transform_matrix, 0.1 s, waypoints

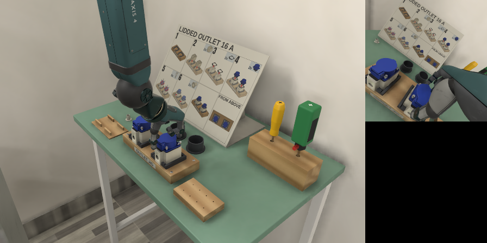R 284 -454 97, 15 3 -99, 21 -98 0, 46, tips 15 5 125, 15 88 125, 6 44 75. Base. Camera -371 -174 608, 75 -38 -54, -44 -90 1
matrix: 0.966 0.214 0.148 0.284 0.212 -0.977 0.031 -0.454 0.151 0.001 -0.989 0.097; gripper: 0.046; thumb: 0.015 0.005 0.125; index: 0.015 0.088 0.125; middle: 0.006 0.044 0.075
base: 0.000 0.000 0.000

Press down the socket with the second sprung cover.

matrix: 0.966 0.214 0.148 0.283 0.212 -0.977 0.031 -0.453 0.151 0.001 -0.989 0.095; gripper: 0.042; thumb: 0.015 0.009 0.125; index: 0.015 0.082 0.125; middle: 0.006 0.044 0.074
base: 0.000 0.000 -0.001
